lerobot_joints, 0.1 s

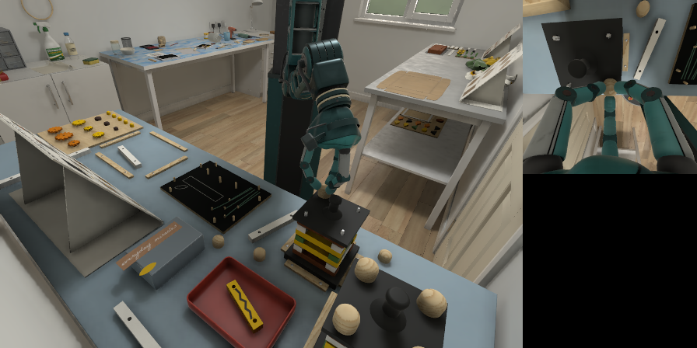R joints -14 1 122 13 -77 163, 433 116 161, 11 4 -99, -83 -54 -12, 15, tips 0 -16 152, 14 8 153, -14 8 153. Torso joints 798. Base. Camera 900 75 501, -80 -16 -58, -23 97 3
{"j1.pos": -14.2, "j2.pos": 0.6, "j3.pos": 121.9, "j4.pos": 12.8, "j5.pos": -77.5, "j6.pos": 163.2, "grip.pos": 10, "thumb_x.pos": 0.0, "thumb_y.pos": -15.8, "thumb_z.pos": 152.3, "index_x.pos": 14.1, "index_y.pos": 8.1, "index_z.pos": 152.8, "middle_x.pos": -13.7, "middle_y.pos": 7.9, "middle_z.pos": 153.2, "t1.pos": 797.6, "forward.pos": 0.0, "left.pos": 0.0, "turn_left.pos": 0.0}

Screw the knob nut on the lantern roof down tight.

{"j1.pos": -11.6, "j2.pos": 1.6, "j3.pos": 121.6, "j4.pos": 20.9, "j5.pos": -81.1, "j6.pos": 152.6, "grip.pos": 6, "thumb_x.pos": 0.0, "thumb_y.pos": -15.8, "thumb_z.pos": 153.3, "index_x.pos": 14.1, "index_y.pos": 8.1, "index_z.pos": 151.8, "middle_x.pos": -13.7, "middle_y.pos": 7.9, "middle_z.pos": 152.2, "t1.pos": 797.5, "forward.pos": 0.2, "left.pos": 0.0, "turn_left.pos": 0.0}
